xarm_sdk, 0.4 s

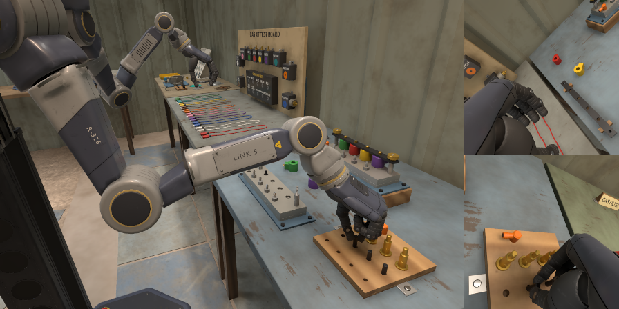R 558 -352 43, 0 0 -100, 79 -62 0, 0, tips 14 36 124, 16 54 126, 7 44 70, -10 40 62, -21 39 56. L 439 346 251, 0 0 -100, -98 18 0, 39, tips 15 -20 124, 21 -75 125, 4 -74 125, -12 -75 122, -27 -77 109. Base. Camera 204 -688 425, 28 87 -41, 94 -33 -5
right.set_servo_cartesian([558.1, -351.8, 42.9, 179.9, -0.1, 52.0])
right.set_gripper_position(0)
right.move_thumb(14.4, 36.2, 123.9)
right.move_index(16.2, 53.9, 125.8)
right.move_middle(6.7, 43.9, 70.1)
right.move_ring(-9.8, 40.5, 61.9)
right.move_little(-20.8, 39.2, 56.0)
left.set_servo_cartesian([438.9, 346.4, 250.6, 180.0, 0.1, -100.3])
left.set_gripper_position(348)
left.move_thumb(14.6, -19.9, 124.4)
left.move_index(20.9, -74.5, 125.0)
left.move_middle(4.1, -74.0, 125.1)
left.move_ring(-12.4, -75.1, 121.7)
left.move_little(-27.3, -77.4, 109.4)
base.move(0.0, 0.0, 0.0)

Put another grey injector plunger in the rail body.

right.set_servo_cartesian([553.1, -312.6, 106.8, 179.9, 0.2, 54.3])
right.move_thumb(15.8, 46.7, 120.6)
right.move_index(18.3, 41.9, 121.5)
right.move_middle(6.7, 43.9, 65.4)
right.move_ring(-9.7, 41.5, 57.5)
right.move_little(-20.8, 39.8, 52.9)
left.set_servo_cartesian([438.8, 346.3, 250.7, 180.0, 0.1, -100.3])
left.move_thumb(15.0, -20.2, 124.3)
left.move_index(20.9, -74.6, 125.0)
left.move_middle(4.1, -74.2, 125.1)
left.move_little(-27.2, -77.8, 109.4)
